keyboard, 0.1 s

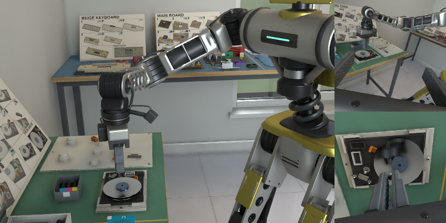R -130 452 836, -1 100 0, 20 0 -98, 7. L 310 253 618, -73 10 67, 68 3 73, 110. Base. Camera 1327, -1 35 94, 100 3 0

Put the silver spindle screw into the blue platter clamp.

R> d1 f7 s5 q1 x7
